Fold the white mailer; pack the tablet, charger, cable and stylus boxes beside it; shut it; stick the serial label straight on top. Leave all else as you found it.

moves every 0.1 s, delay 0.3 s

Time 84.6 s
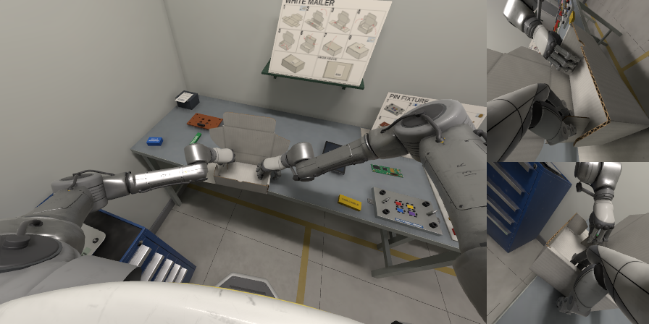C551 R531670368503599511403500524045t514523635i528585635m507582637r487586630e599556317 L480664388496585553401505485000t517460634i525445635m506445634r488446629e390602308 E510550

Rt501505500i500495500m500498499r500495500 Lt497483494
Rt501504499i500501500r500494500 Lt497483494
Rt501504500r500494500 Lt496483494
Rt501503500r500494500 Lt496483494
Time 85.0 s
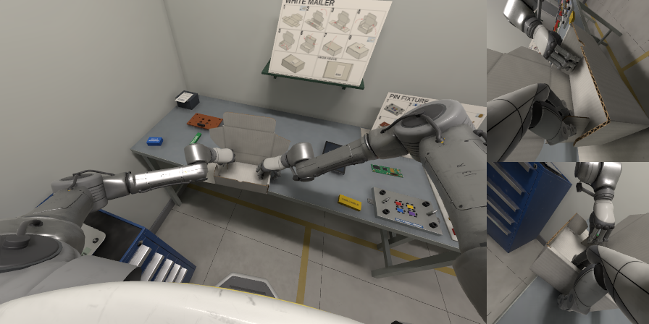C551 R531670368503599511403500524037t515527635i525581635m507581636r489582632e599556317 L480664388496585553401505485000t517460634i525445635m506445634r488446629e390602308 E510550

Rr500500499 Lt496483494
Rt500503500r500500499 Lt496483494
R501499499 Lt496483494
Rt501503500 Lt496483494
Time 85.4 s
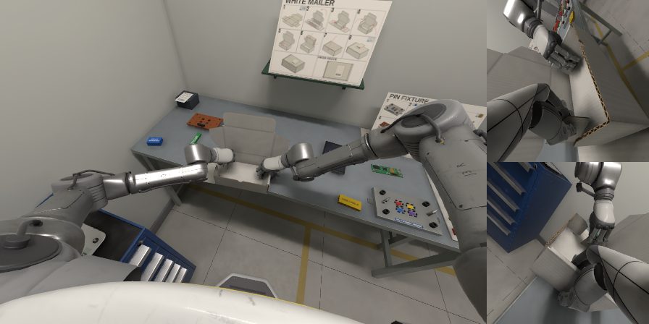C551 R531670368503599511403500524033t516532634i525582635m507580635r489577632e599556317 L480664388496585553401505485000t517460634i525445635m506445634r488446629e390602308 E510550

Rt501503500 Lt496483494
Rt500503500r500499500 Lt496483494
Rt500503500 Lt496483494
Rt500504499i500497500m500498500 Lt496483494
Rt502520492i499488498m499493498r500497499 Lt496483494
Rt504534483i498480495m499488496r500494499 Lt496483494
Rt505537480i498478494m499487496r500493498 Lt496483494
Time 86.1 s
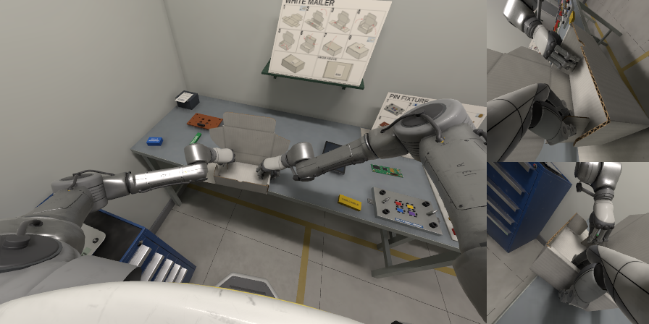C551 R531670368503599511403500524028t516537635i525582635m507580635r489578631e599556317 L480664388496585553401505485000t517460634i525445635m506445634r488446629e390602308 E510550

Rt504537480i498479494m500487496 Lt496483494
Rt504535482r500494499 Lt496483494
Rt503531484i499484496m500492498 Lt496482493i497512494r500497502
Rt501526486i499485496m500493499 Lt496482493
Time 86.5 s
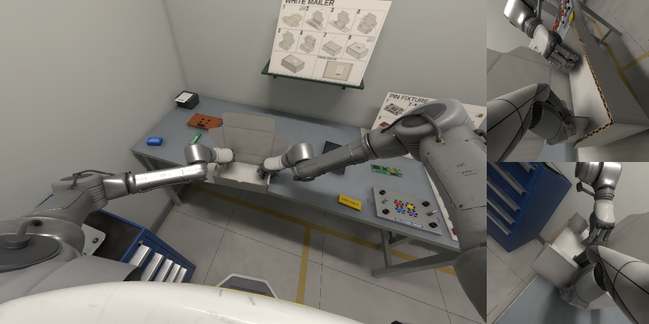C551 R532670368503599511403500524015t518543632i524574634m506575634r489574630e599556317 L480664389495585553401504485000t517460634i525445635m506446634r488446629e390602308 E510550

Rt501527485m500492498r500497500 Lt496482493i498513494
Rt501528485i499484495m499491497 Lt496482493r501500500
Rt501529484i499484494r500497499 Lt496482494
Rt501529484r500496499 Lt496481493i496511495m500502499r500501500
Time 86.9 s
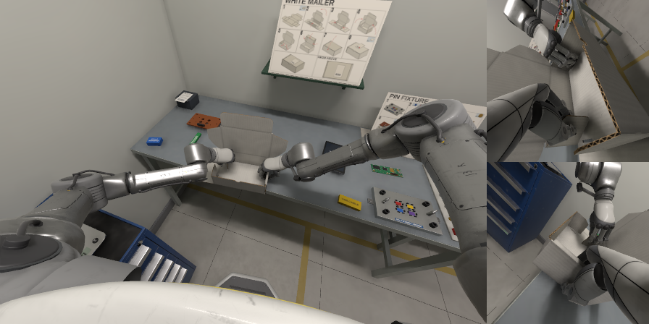C551 R532670368503599510403500524004t519550630i524569634m507570633r489571630e599556317 L480664389495585553401504484000t517460634i524445635m506446633r488444630e390602308 E510550

R497498499t501529484m500491497 Lt496481494
Rt501529484 Lt497481493
Rt500529484 Lt496481494i497513495r500501500
Rt500529484m500491496r500496499 Lt496482493i497513494
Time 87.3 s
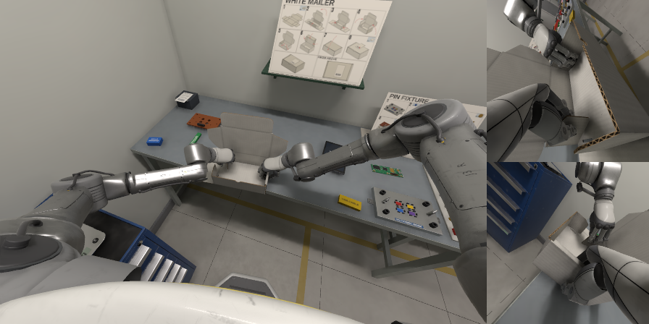C551 R532670368503599510403500524004t519549631i524569634m506569634r489570630e599556317 L480664389495585553401504484000t517460634i525445635m506447633r489444630e390602308 E510550

Rt500529484 Lt496482493
Rt500529484i499485495 Lt496482493r500501500
R498498500t499529484 Lt496482494
Rt499529484r500495499 Lt496482494
Rt499528484 Lt496482494r500501500
Rt498528485 Lt496481493
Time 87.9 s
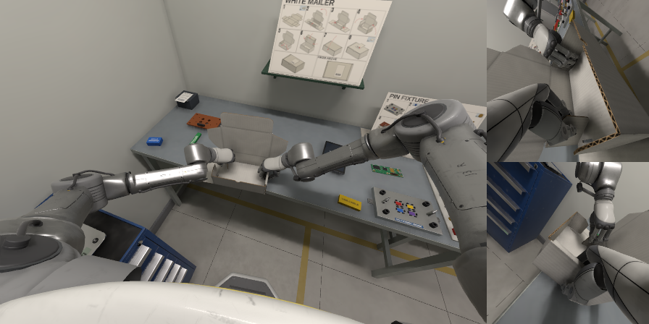C551 R532670368503599510403500524004t519549631i524569634m507569634r489569630e599556317 L480664389495585553401504484000t517460634i523445635m506446633r489446630e390602308 E510550

Rt498528485r500495498 Lt496481493
R496499498504501499500t497522489i499489496m500493496 Lt496481493r500501500
R495498497512501495500t495514493i500494498m500495497r500497499e531544476 Lt496482493
R498496498519502492500t494507497i500499500m500497499r500498499e536559465 Lt496482493
R501492502524502492500t495504499i501502501m500499500r501499500e528561462 Lt496482493r500501500
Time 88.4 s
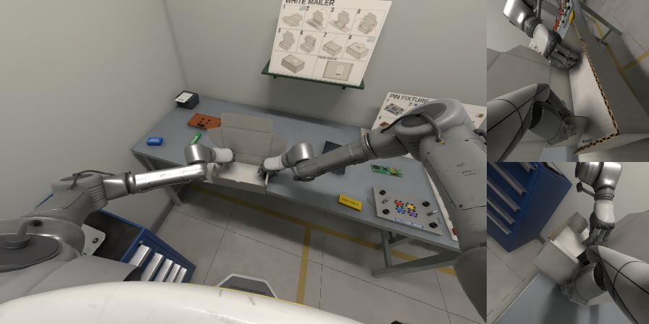C551 R531670368503599511403500524004t518549632i524568634m507569634r488569631e599556317 L480664389495585553401504484000t517460634i523445635m506446633r489447630e390602307 E510550

R501491506527502492500t496503499i500503501m499500500r501500500e517557464 Lt496481493
R501491507528502492500t497503499i500501500 Lt496481493
R501492506528502492500t498503499 Lt496481493r500501500
R501494505526501493500t498503499i500501500m500500501r499500500 Lt496481493
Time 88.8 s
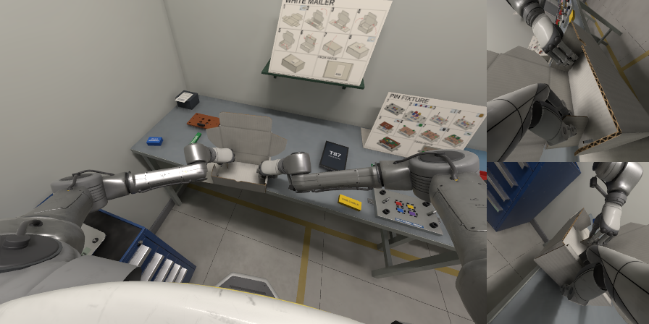C551 R531668369515591538404505527007t518545633i525569634m507569633r489569631e612577304 L480664389495585553401504484000t517460634i523445635m506447633r489448630e390602308 E510550

R501496504523500494500t500504499m500502501 Lt496481493
R501498502515500496500t500504499 Lt496481493r500501499
Rt500503500i500501501r500501500 Lt496481493
Lt495481493
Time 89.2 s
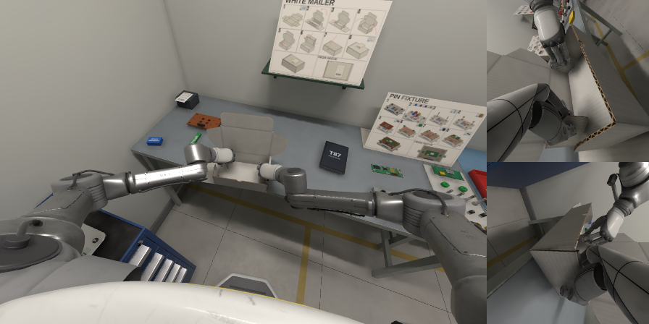C551 R532664374525569568405505530010t518544633i525571634m506569634r489569631e614597291 L480664389495585553401504484000t517460634i523445635m506447633r489449631e390601308 E510550

Ri500501500 Lt495481493
Ri500500499 Lt495481493
Rm500499501r500501500 Lt495481493
Lt495481493
Lt495481493
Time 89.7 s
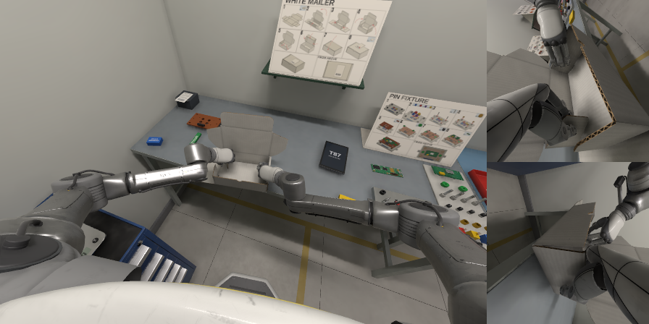C551 R533664374527562574405505531011t518544634i525572634m506571635r489571631e613604286 L480664389495585553401504484000t517460634i523445635m506447633r489449630e390602308 E510550

Rt500504499i500499501 Lt495481493r500500501
Rt501509497i500497500m500499499 Lt495481493
Rt501514495i499494499m500497499r500499500 Lt495481493r500501500
Rt501513495 Lt495481493r500502499
Rt501513495i499495499m500496499 Lt495481493
Rt501513495i500496499 Lt495481493
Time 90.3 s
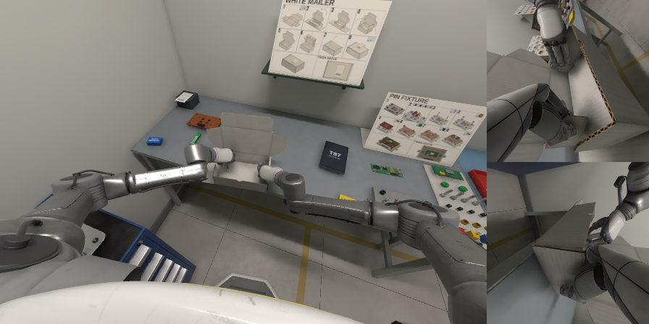C551 R533664374527561574405505531008t518546634i525570635m506570635r489571631e613604286 L480664389495585553401504484000t517460634i523445635m506447633r489449631e390602308 E510550

Rt501513495r500499500 Lt495481493
Rt501513495 Lt495481493
R499501499t501513495 Lt495481493
R499503498t501513495 Lt495481493
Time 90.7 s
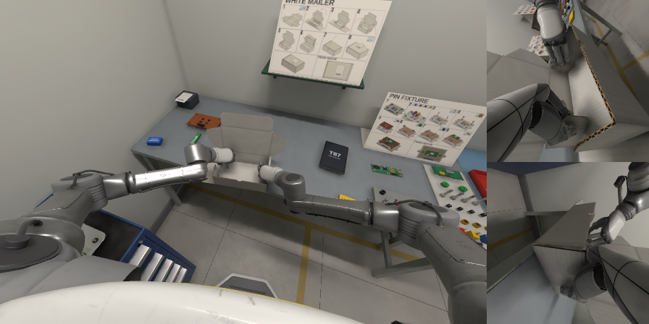C551 R533664374527561574405505531006t518547634i524568634m506569635r489570631e613604286 L480664389495585553401504484000t517460634i523445635m506447633r489449631e390602308 E510550

R499506497t501513495 Lt495481493i499512495
R499510498t501513495r500499500 Lt495481493
R499512498t501513495 Lt495481493
R499512498t501513495 Lt495481493i498511495m500501499
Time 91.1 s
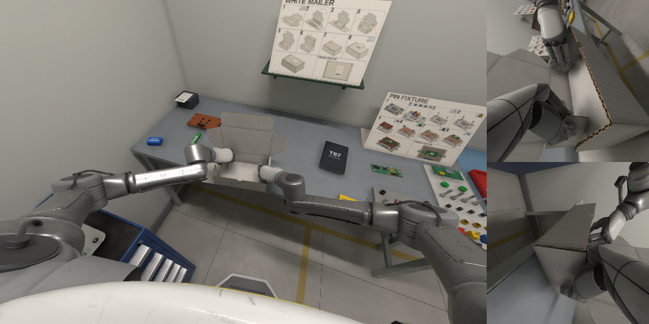C551 R533664374527561574405504531006t518546634i524568634m506569635r489570631e613604286 L480664389495585553401504484000t517460634i523445635m506447633r489449631e390602308 E510550

R499514498t501514494r500499500 Lt495481493
R500515498t501514494 Lt495481493
R501514499t501515494r500499500 Lt495481493i497510496
R501512499t501515494r500499500 Lt495481493
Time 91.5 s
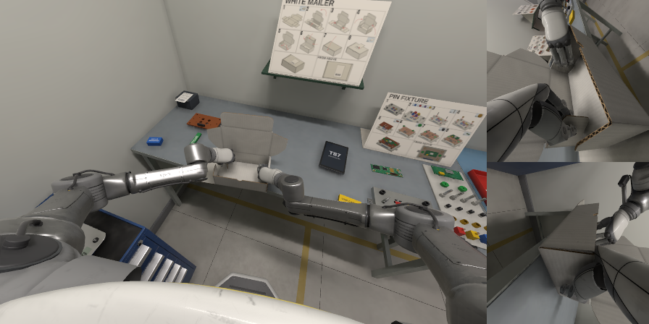C551 R532668375527562573405504531006t518545634i524567634m506568635r489569631e611606285 L480664389495585553401504484000t517460634i526445635m506446633r489449631e390602308 E510550

R501506499t501515494 Lt495481493
R501500500t501515494r500499500e499507494 Lt495481493i497511495
R501499500t501515494 Lt495481493
Rt501514494 Lt495481493i497512495
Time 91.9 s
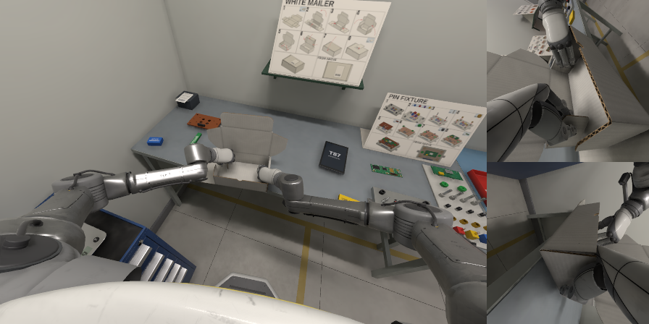C551 R532669375527565571405505531006t518545634i524566634m506567634r489568631e611605287 L480664390495585553401505484000t517460634i526445635m506446633r489449631e390602309 E510550

Rt501514495r500498500 Lt495481493m500501500
Rt501514495 Lt495481493
Rt501514495 Lt495481493
Rt501515494i499497499r500497499 L501501499500499501500t496485495i497509496
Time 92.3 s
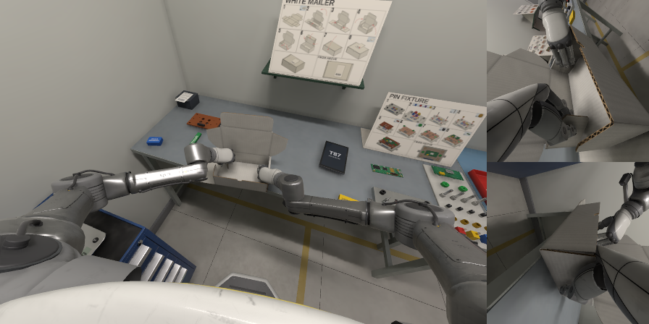C551 R532668374527564572405505531006t518545634i524567634m506568635r489568631e611605287 L480664389495585553401505484000t517460634i526445635m506446633r489450630e390602308 E510550

R501501503504497500500t501515494 L498497499500494502500t498494499i499503499r500501500
R501502508504495500500t501516494 L495493499501490504500t500501500i500499500m500499500r500499500
R501503511504494500500t501516494 L493492499503497504500
R502504511503494500500t501515494 L493496498503507502500i500499500m500499500r500500499
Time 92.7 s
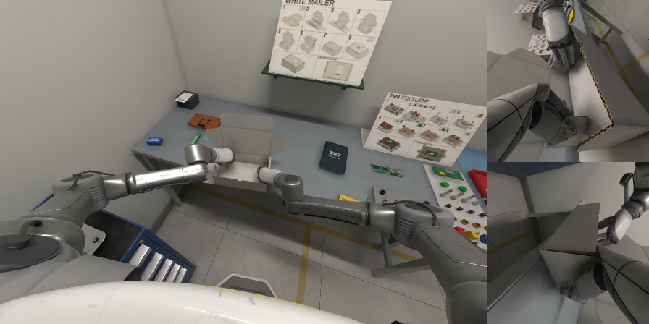C551 R532668374526564572405505530006t518545634i524566634m506568634r489568631e612605287 L479663388492585553402503480000t517461634i526445635m506446634r489449631e390603307 E510550

R502504508t501514494i500496499m500497499 L493497497502513501500t500500499i500499500m500499500r500500499
Rt501514495 L493496496502514500500t500502500i500497500m500497500r500498500
Rt501515494m500498499 L493483488501512500500t499506500i500492500m500491501r500495499
Rt501515494i500497499 L492470478499509500500t499509500i500488500m500488501r500487500
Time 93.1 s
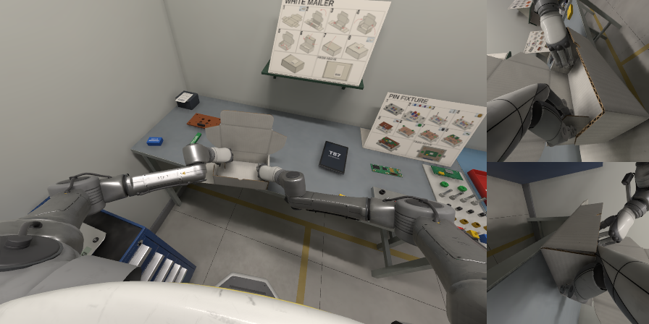C551 R532668378521564574403505524006t518546634i524567634m506568635r489568631e611603289 L476661388491582556401500483002t516463634i526443636m506445634r488448631e389602307 E510550

Rt501515494 L486466478492500499500t499508500i499489500m500488501r500484501
Rt501515494 L478470484485492498500t499503500
Rt501515494 L474476491481486498500i499497500r500493501
Rt501515494 L473482495478482498500t500498500
